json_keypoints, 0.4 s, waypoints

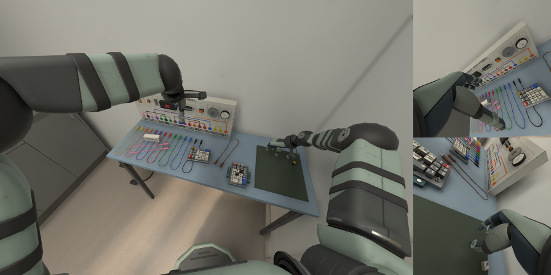R 545 -430 63, -3 -2 -100, 82 58 -3, 15, tips 12 20 105, 13 59 106, 6 37 62, -8 34 56. L 571 25 361, 0 0 -100, -100 0 0, 81, tips 13 10 103, 18 -89 104, 3 -89 105, -11 -90 102. Base. Camera 134 -13 684, 67 -9 -73, -13 -99 0
{"right": {"points": [548.5, -427.9, 183.2, 530.8, -440.1, 63.8, 559.7, -419.7, 62.7], "thumb": [12.3, 19.8, 105.0], "index": [12.9, 58.7, 105.6], "middle": [5.6, 36.9, 62.0], "ring": [-8.1, 33.8, 55.8]}, "left": {"points": [571.0, 25.2, 480.7, 520.5, 25.5, 360.7, 621.1, 25.5, 360.6], "thumb": [12.6, 10.3, 103.3], "index": [17.8, -89.0, 104.3], "middle": [3.4, -89.5, 105.3], "ring": [-10.6, -90.1, 102.1]}, "base": [0.0, 0.0, 0.000]}

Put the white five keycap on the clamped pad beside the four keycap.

{"right": {"points": [577.7, -497.2, 176.2, 559.9, -495.0, 56.2, 595.1, -498.0, 56.2], "thumb": [12.5, 19.0, 105.0], "index": [12.8, 58.3, 105.5], "middle": [5.5, 36.7, 61.6], "ring": [-8.1, 33.8, 55.9]}, "left": {"points": [571.3, 25.5, 480.4, 520.8, 25.6, 360.5, 621.4, 25.7, 360.3]}}
